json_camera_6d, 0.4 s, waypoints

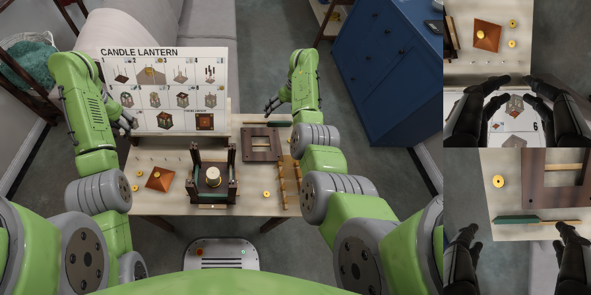R 269 -154 859, 0 50 87, -100 -1 1, 126, tips 19 -73 147, 18 73 146, -18 73 147, -18 -72 147. L -349 -57 680, 0 50 87, -100 -4 2, 21, tips 18 19 147, 18 -18 146, -18 -19 147, -18 19 147. Base. Camera 1552, 0 -50 -87
{"right": {"position": [0.269, -0.154, 0.859], "rotation": [-0.015, 0.866, -0.501, -1.000, -0.012, 0.008], "gripper": 0.126, "thumb": [0.019, -0.073, 0.147], "index": [0.018, 0.073, 0.146], "middle": [-0.018, 0.073, 0.147], "ring": [-0.018, -0.072, 0.147]}, "left": {"position": [-0.349, -0.057, 0.680], "rotation": [-0.048, 0.865, -0.500, -0.999, -0.044, 0.020], "gripper": 0.021, "thumb": [0.018, 0.019, 0.147], "index": [0.018, -0.018, 0.146], "middle": [-0.018, -0.019, 0.147], "ring": [-0.018, 0.019, 0.147]}, "base": [0.000, 0.000, 0.000]}

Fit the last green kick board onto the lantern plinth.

{"right": {"position": [0.270, -0.133, 0.907], "rotation": [-0.006, 0.869, -0.494, -1.000, -0.005, 0.004], "gripper": 0.126, "thumb": [0.019, -0.073, 0.147], "index": [0.018, 0.073, 0.146], "middle": [-0.018, 0.073, 0.146], "ring": [-0.018, -0.073, 0.146]}, "left": {"position": [-0.349, -0.058, 0.681], "rotation": [-0.048, 0.865, -0.500, -0.999, -0.044, 0.020], "gripper": 0.021, "thumb": [0.018, 0.019, 0.146], "index": [0.018, -0.018, 0.146], "middle": [-0.018, -0.019, 0.147], "ring": [-0.018, 0.019, 0.147]}, "base": [0.000, 0.000, 0.000]}
